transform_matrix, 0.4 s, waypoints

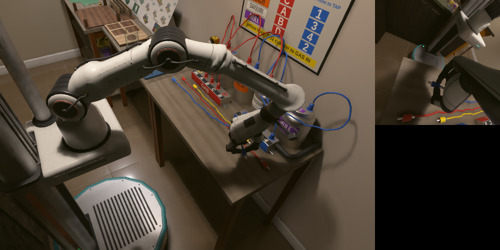R 575 -296 92, 16 4 -99, -90 41 -13, 2, tips 25 49 154, 26 81 156, 9 64 89, -14 61 79, -31 60 72. Base. Camera 69 -696 866, 36 59 -72, 87 -50 2
matrix: -0.398 -0.904 0.157 0.575 -0.912 0.408 0.036 -0.296 -0.096 -0.129 -0.987 0.092; gripper: 0.002; thumb: 0.025 0.049 0.154; index: 0.026 0.081 0.156; middle: 0.009 0.064 0.089; ring: -0.014 0.061 0.079; little: -0.031 0.060 0.072
base: 0.000 0.000 0.000

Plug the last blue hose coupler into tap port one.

matrix: -0.477 -0.764 0.435 0.589 -0.743 0.615 0.264 -0.256 -0.469 -0.197 -0.861 0.130; gripper: 0.000; thumb: 0.027 0.067 0.147; index: 0.029 0.064 0.147; middle: 0.010 0.063 0.089; ring: -0.015 0.062 0.079
